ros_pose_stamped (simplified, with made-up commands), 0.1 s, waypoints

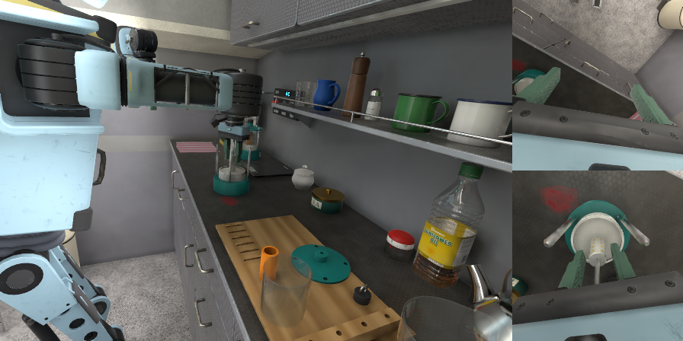R 524 -60 127, 0 0 -100, -22 98 0, 40. L 309 179 288, 0 0 -100, 0 100 0, 110. Base. Camera -44 -810 402, 64 70 -32, 75 -66 8
right_pose: {position: {x: 0.5243, y: -0.0601, z: 0.1267}, orientation: {x: -0.109, y: 0.994, z: 0.000, w: 0.001}}
right_gripper: {position: 0.0401}
left_pose: {position: {x: 0.3095, y: 0.1793, z: 0.2875}, orientation: {x: 0.001, y: -1.000, z: 0.001, w: 0.001}}
left_gripper: {position: 0.1100}
base: {forward: 0.0000, left: 0.0000, turn_left: 0.000}

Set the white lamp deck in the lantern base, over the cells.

right_pose: {position: {x: 0.5247, y: -0.0599, z: 0.1306}, orientation: {x: -0.106, y: 0.994, z: -0.003, w: 0.002}}
right_gripper: {position: 0.0428}
left_pose: {position: {x: 0.3098, y: 0.1785, z: 0.2882}, orientation: {x: 0.001, y: -1.000, z: -0.003, w: -0.001}}
base: {forward: 0.0003, left: -0.0001, turn_left: 0.000}
